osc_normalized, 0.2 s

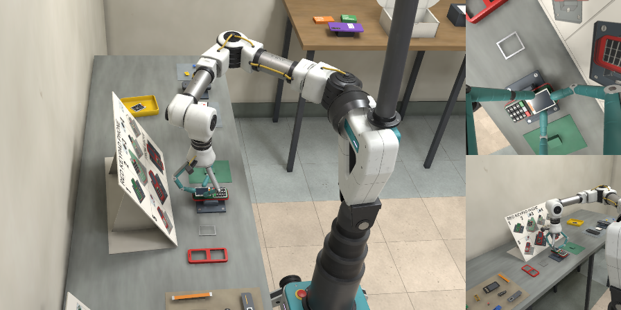R 472 -115 19, -2 4 -100, 48 -88 -4, 34, tips 0 -24 167, 18 11 167, -22 13 168. Camera 666 1150 1266, -17 -75 -64, -98 16 7

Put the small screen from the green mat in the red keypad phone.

[0.001, -0.001, -0.023, 0.000, 0.000, 0.000, 0.78, 0.000, 0.000, 0.000, 0.000, 0.000, 0.000, 0.000, 0.000, 0.000]
